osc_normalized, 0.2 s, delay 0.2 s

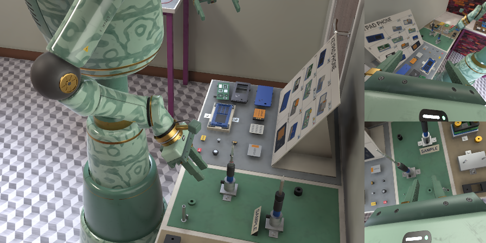R 108 -348 126, 47 -37 -80, -62 -78 0, 32. L 428 120 306, -14 -90 -41, -97 21 -13, 110. Base. Camera -325 -1104 952, 36 71 -61, 89 -45 0

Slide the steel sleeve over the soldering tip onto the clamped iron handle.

[-0.145, -0.013, -0.139, 0.002, -0.005, -0.107, 0.41, 0.000, 0.000, 0.000, 0.000, 0.000, 0.000, -1.00, 0.000, 0.000, 0.000]
